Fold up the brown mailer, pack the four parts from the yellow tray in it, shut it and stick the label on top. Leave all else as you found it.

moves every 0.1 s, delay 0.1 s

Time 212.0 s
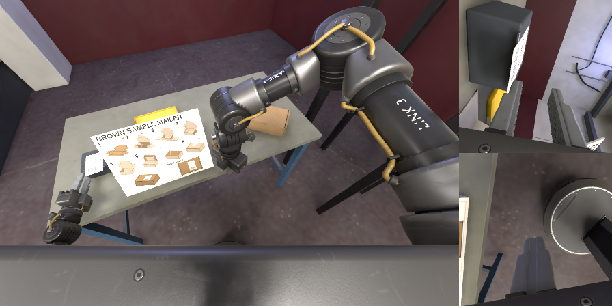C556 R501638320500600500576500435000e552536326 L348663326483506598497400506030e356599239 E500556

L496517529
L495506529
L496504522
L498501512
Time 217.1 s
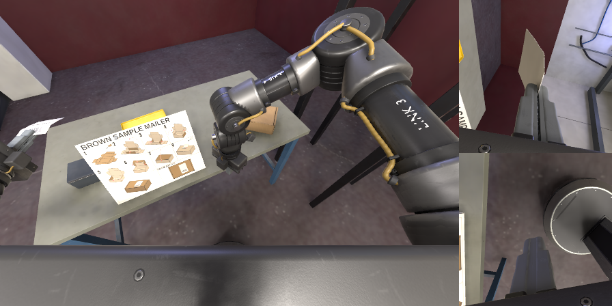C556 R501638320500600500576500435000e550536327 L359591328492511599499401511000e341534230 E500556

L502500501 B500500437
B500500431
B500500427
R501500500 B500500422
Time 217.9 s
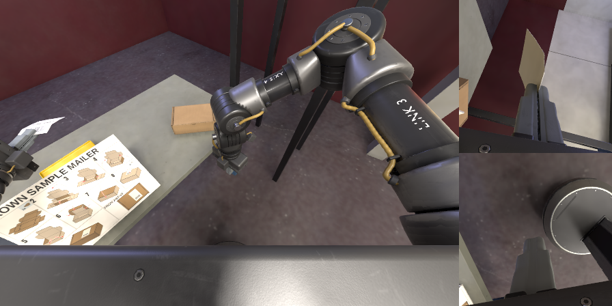C556 R501638320500600500576500435000e549536328 L359591328492511599499401511000e341534228 E500556

B500500417
B500500419
B500500424
B500500428
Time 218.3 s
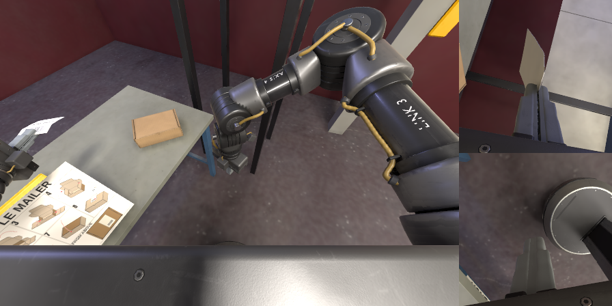C556 R501638320500600500576500435000e549536328 L359591328492511599499401511000e341534228 E500556

B500500435
B500500442
L499500498 B500500449
B500500458
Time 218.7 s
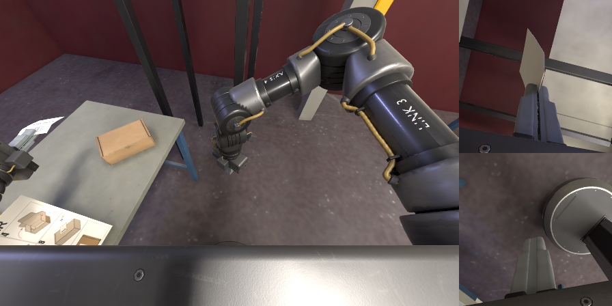C556 R501638320500600500576500435000e550536327 L359591328492511599499401511000e341534230 E500556

B500500467
B500500477
R499500500 L499500499 B500500486
L498500498
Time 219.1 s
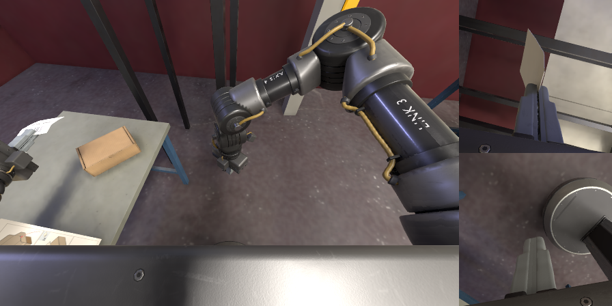C556 R501638320500600500576500435000e551536326 L359591328492511599499401511000e341534232 E500556

hold
R499499499
hold
hold
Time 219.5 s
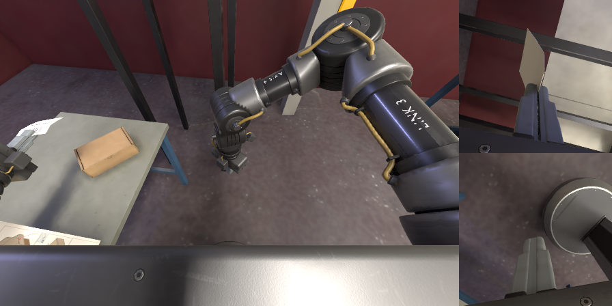C556 R501638320500600500576500435000e552536326 L358591328492511599499401511000e342534233 E500556

hold
B502500500
B510500500
B524500500
B538500500
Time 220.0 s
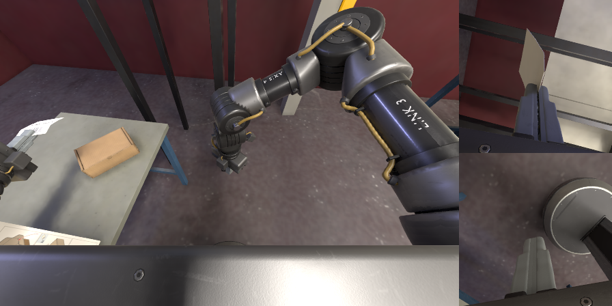C556 R500638320500600501576500435000e552536327 L358591328492510599499401510000e342534234 E500556

B549500499
B558500499
B563500500
B563500500
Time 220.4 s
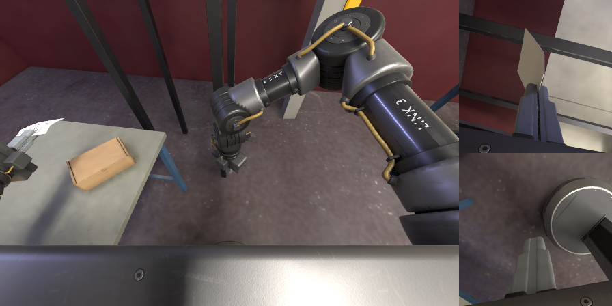C556 R501638320500600501576500435000e552536326 L358591328492511599499401511000e342534233 E500556

B561500500
B554500500
B545500500
B532500499
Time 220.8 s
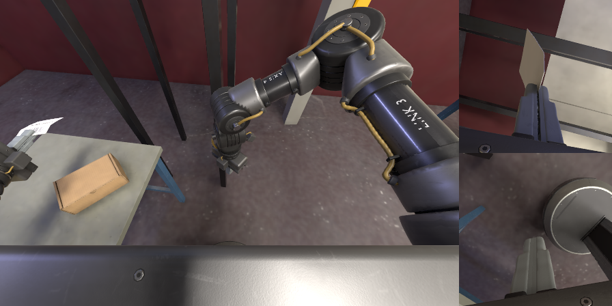C556 R500638320500600500576500435000e552536326 L358591328492511599499401511000e342534232 E500556

B518500499
hold
hold
hold
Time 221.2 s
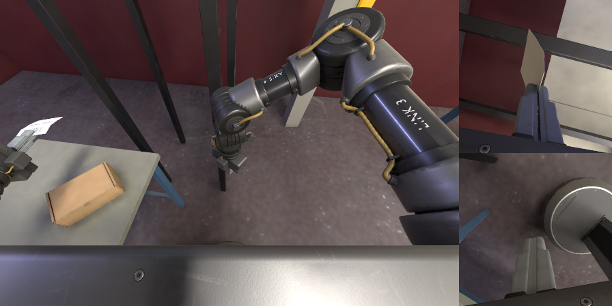C556 R501638319500600500576500435000e552536325 L358592327492511599499401511000e342534231 E500556

hold
hold
hold
hold
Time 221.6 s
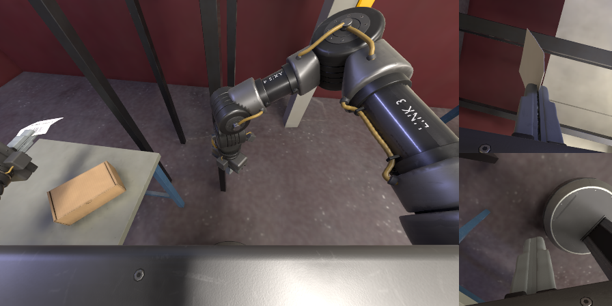C556 R501638320500600500576500435000e552536326 L358591328492511599499401511000e342534233 E500556

hold
hold
B501500504
B504500512
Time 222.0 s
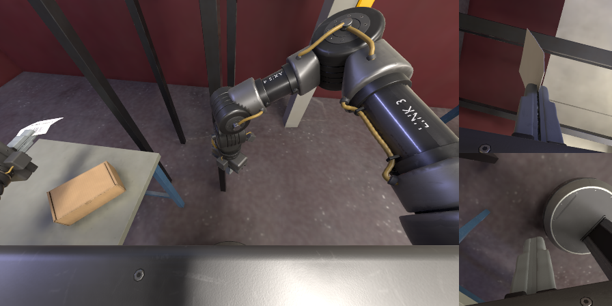C556 R500638320500600501576500435000e552536327 L358591328492511599499401510000e342534233 E500556

B507500522
L499500500 B510500531
B512500540
R499500500 L499500498 B515501548
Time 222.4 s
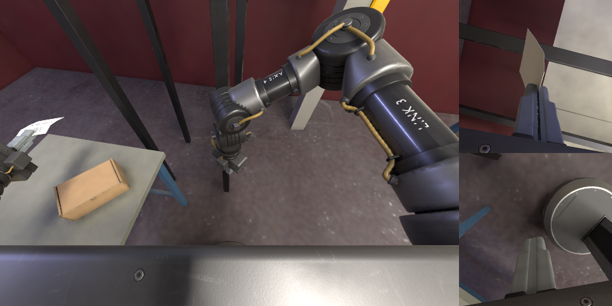C556 R500638320500600500576500435000e552536326 L358591328492511599499401511000e341534232 E500556

R499500500 B517501555
B519501561
B521501567
L499500500 B523502573
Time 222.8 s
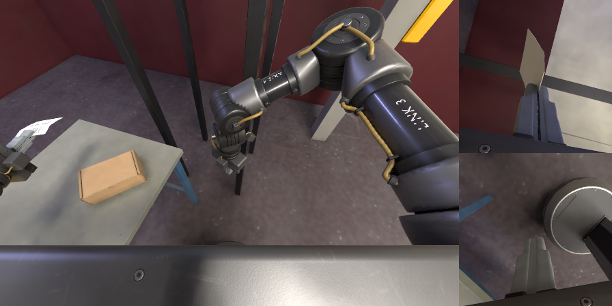C556 R500638320500600500576500435000e552536326 L358591327492511599499401511000e341534233 E500556

R499500500 B525502577
B525502580
L500500499 B526502583
L500500499 B527502586
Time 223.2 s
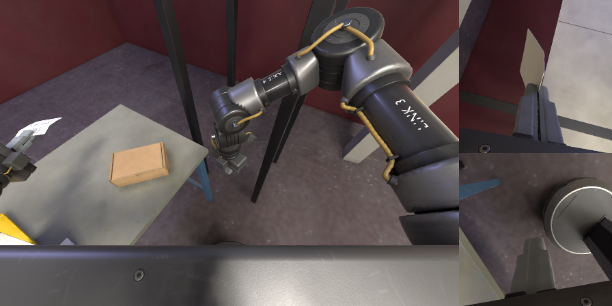C556 R500638320500600500576500435000e552536326 L358591327492511599499401511000e342534232 E500556

B527502585
B526502584
B526502583
B526502582
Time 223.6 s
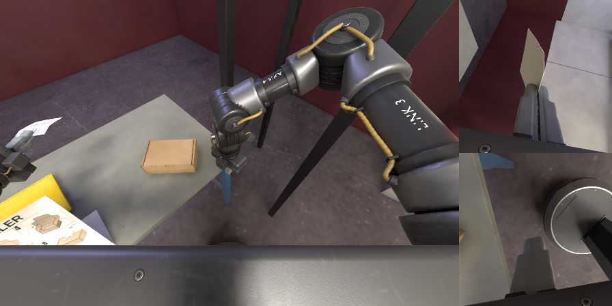C556 R500638320500600500576500435000e551536326 L358591327492511599499401511000e342534232 E500556

B525502579
B523502573
B521502568
B519502561
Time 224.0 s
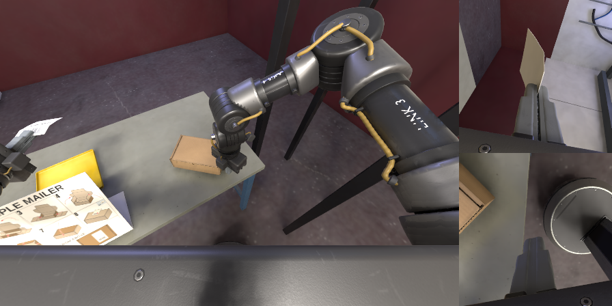C556 R500638320500600500576500435000e552536326 L358591327492511599499401511000e342534232 E500556

L501499500 B517501554
B515501546
B513501540
B510501532
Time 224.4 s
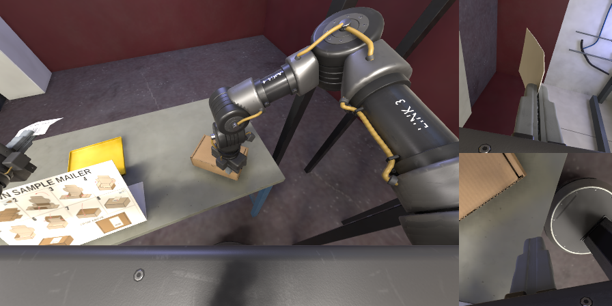C556 R500638320500600500576500435000e552536326 L358591327492511599499401511000e342534233 E500556

R501500499 L501499500 B507501523
R502499499 L502499500 B504501513
hold
hold
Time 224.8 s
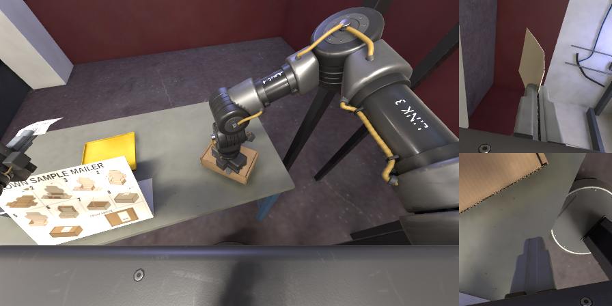C556 R500638320500600500576500435000e552536326 L358591327492511599499401511000e342534232 E500556

hold
hold
hold
R509502507501499499535 L515498507498504500500 B500500500
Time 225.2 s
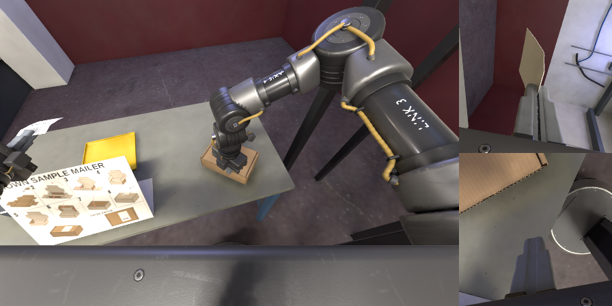C556 R500638320500600500576500435000e552536326 L358591328492511599499401511000e341534233 E500556

R519504514502497499500 L531496515496509501500
R530506522503495498500 L547494523495513502500
R535507527504494498500 L555493526494515502500
R537507530504494497500 L559493528493516501500
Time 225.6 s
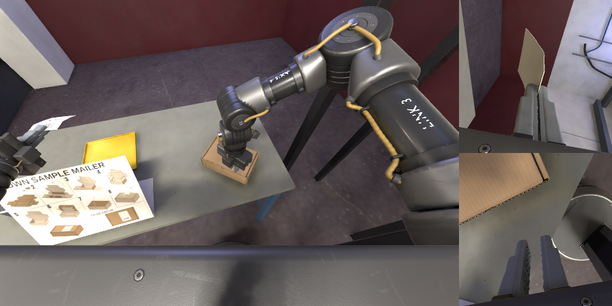C556 R507639324501600503579500438021e557536327 L368590333501514599501401514000e342534233 E500556

R537507530504494497500 L559493527493517501500
R537507530504494497500 L559493527493517501500
R537508529505494497500e524499500 L559494526493516502500
R538508529505494497500e524501499 L560494525493515502500
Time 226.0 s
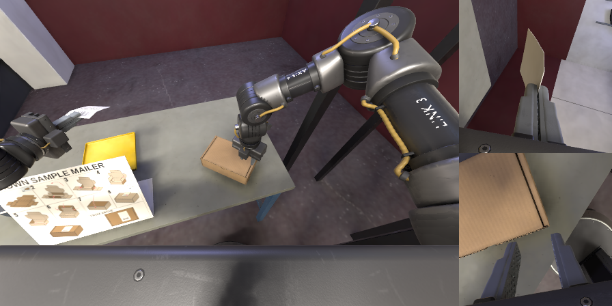C556 R520642336505600508583501445035e566537327 L390588343521523595507403522000e341538236 E500556

R537507529504494497500e527508499 L559496523495514501500
R533507526504495497500e526511499 L559499520497511500500
R528506522503495498500e525511498 L560501519499508500500
R522505517503496498500e521513498 L561505515502504499500
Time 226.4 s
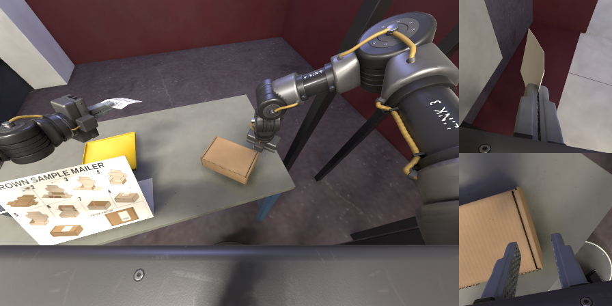C556 R534645347508599514587500451035e576539327 L413587352537529588512404526000e342559246 E500556

R517503513502497499500 L557507511504501499500
R510501508 L538505506
R504501503 L517503501
hold
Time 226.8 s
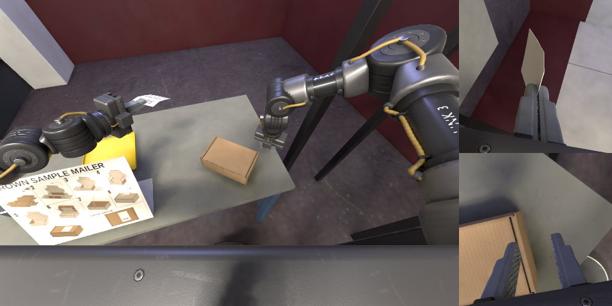C556 R541647352508598517589500455035e583542326 L434589357540526588512403523000e351581261 E500556

hold
hold
hold
hold
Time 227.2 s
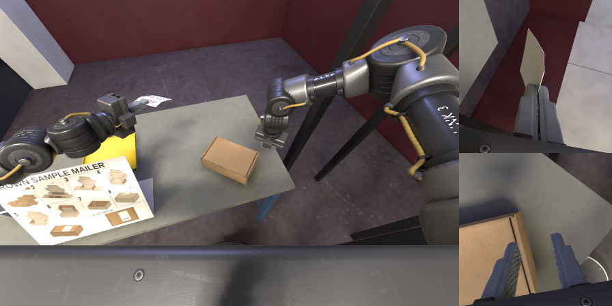C556 R542647352508598517589500455035e583542326 L434589357540526588512403523000e352581262 E500556

L502500501
hold
L500500500
hold
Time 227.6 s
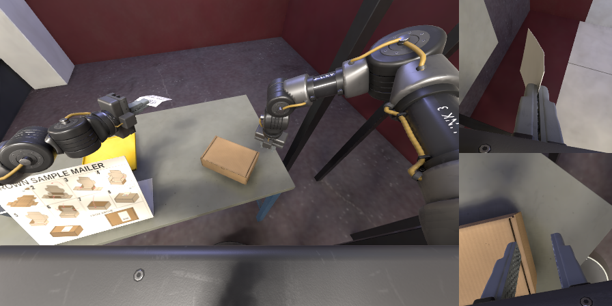C556 R541647352508598517589500455035e583542326 L434589357540526588512403523000e351582262 E500556

hold
hold
L522505502504497498500
L544511503508494497500
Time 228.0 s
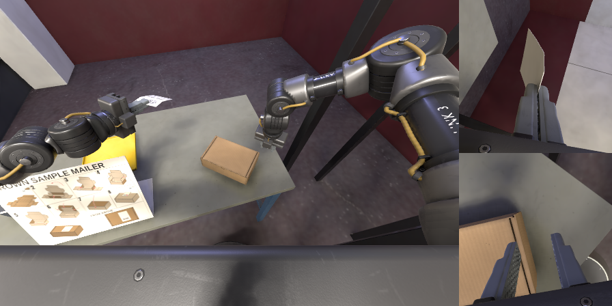C556 R541647352508598517589500455035e583542326 L435589357540526588512403522000e352582262 E500556

L555516502509492496500e569598510
L550514501509492497500
L547515499509492497500
L545515499509491497500
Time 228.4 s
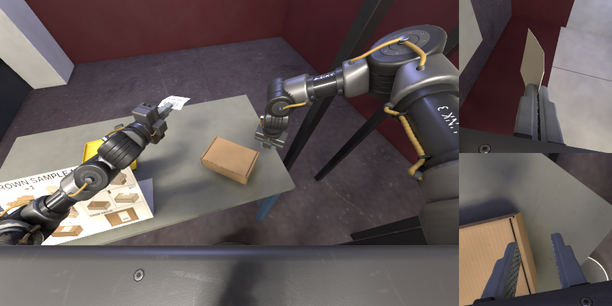C556 R541647352508598517589500455035e583542326 L454594358533513593506401512000e373612265 E500556

L545518498509491497500
L547522498508492497500
L549529498507494497500
L548536497505498498500
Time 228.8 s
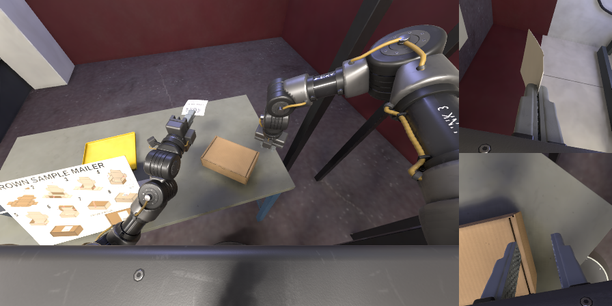C556 R541646352508598517589500455035e582542326 L472601358524502597502400502000e415638254 E500556

L544542495502503499500
L539548494499508500500
L534553493496512500500
L527558492493516501500
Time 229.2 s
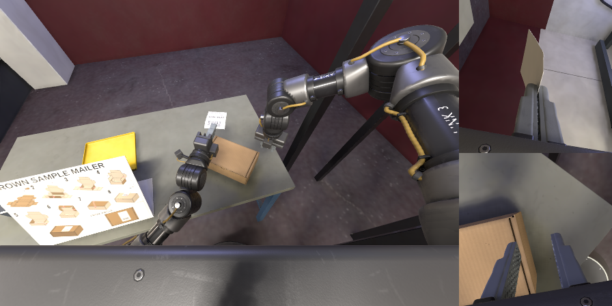C556 R541647352508598517589500455035e583542326 L488618356529500596501400499000e429641246 E500556

R497500502 L523559491491518502500
R485502507 L520558492491518503500
R471503514 L519556492491517502500
R458505521 L514553493492515502500
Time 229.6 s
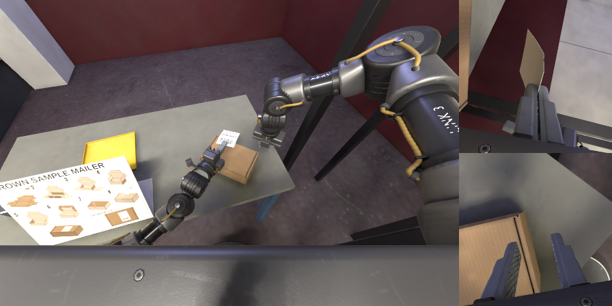C556 R538647354508598517589500455035e580543327 L498640353549510587504401509000e420640247 E500556

R451506525 L510551494494512502500
R447508526 L505546495496507501500
R450513524 L501539496
R460524518 L500529496499501500500
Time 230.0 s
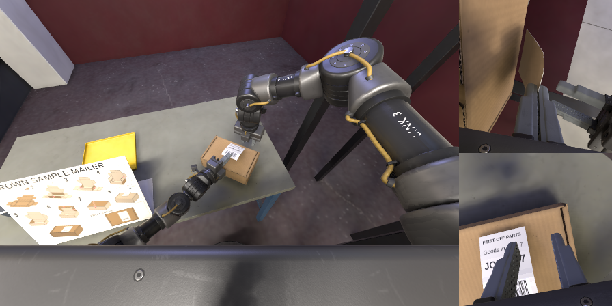C556 R520650363508598516589500455035e562548328 L502659350560517579507401515000e416639251 E500556

R472536510 L500521497
R486540503500499500500 L500511499
R495535499 L500505500
R500526499
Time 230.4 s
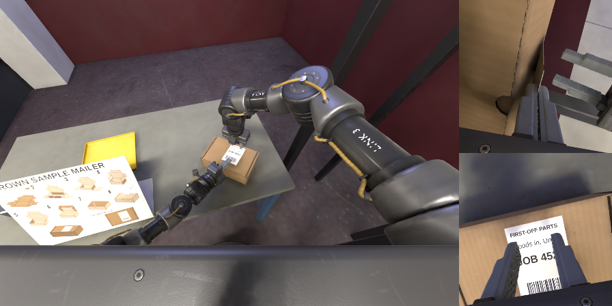C556 R510662367509598516590499456035e546560325 L501666350560517578507402516000e418639250 E500556

R500517499
R501511499
R501508500
hold
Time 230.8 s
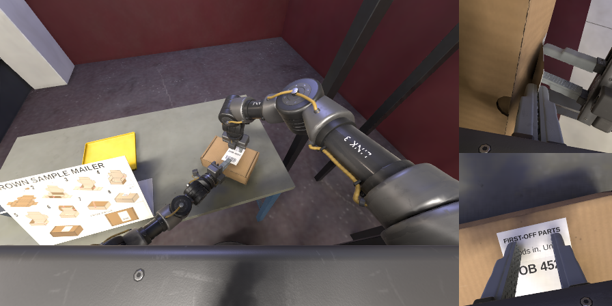C556 R510668367508598517590500456035e544566324 L501666350560517578507402516000e418639250 E500556

hold
hold
hold
hold
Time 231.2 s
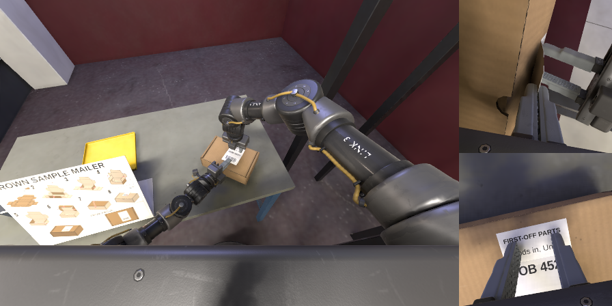C556 R510669367508598517590500456035e543566324 L501666350560517578507402516000e418639251 E500556

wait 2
L500498500500500500510
L500496500500500500509
hold
R500503500 L499498498
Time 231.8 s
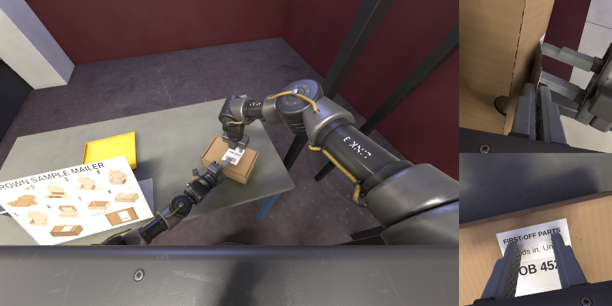C556 R510669367508598517590500456035e544566324 L501665350560517578507402516010e418639251 E500556

L493497491
L487493484500500500526
L481483477
L478473473
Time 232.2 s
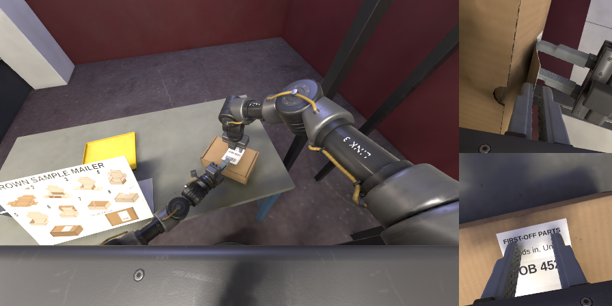C556 R510669367508598517590500456035e543566324 L499664347560517578508402516008e414639248 E500556

R499498497499500501500 L480463477
R497493493498500501500 L485459483
R493492485495501502500 L490462489
R489495477494501503500 L494472491
